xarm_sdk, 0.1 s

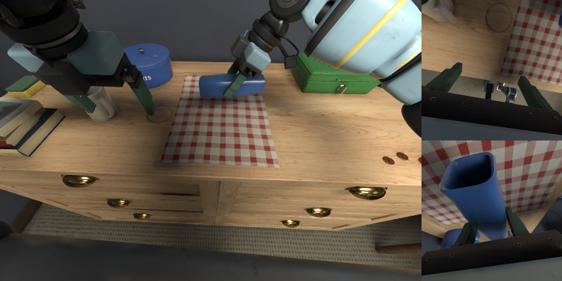R 595 -14 960, -3 49 -87, -100 -6 0, 53. L 431 196 1012, 20 0 -98, 1 -100 0, 110. Base. Head 4 53. Camera 219 6 1200, 61 4 -79, 7 -100 0
right.set_servo_cartesian([595.0, -13.5, 959.7, -179.8, 29.3, -86.5])
right.set_gripper_position(406)
left.set_servo_cartesian([430.6, 196.1, 1011.9, 179.8, -11.8, 0.8])
left.set_gripper_position(850)
base.move(0.0, 0.0, 0.0)
head.move(4.3, 52.5)

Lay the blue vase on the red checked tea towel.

right.set_servo_cartesian([596.0, 1.6, 936.2, -180.2, 32.9, -90.1])
right.set_gripper_position(329)
left.set_servo_cartesian([430.4, 195.8, 1012.0, 179.8, -11.8, 0.8])
base.move(-0.1, 0.0, 0.0)
head.move(4.2, 52.5)
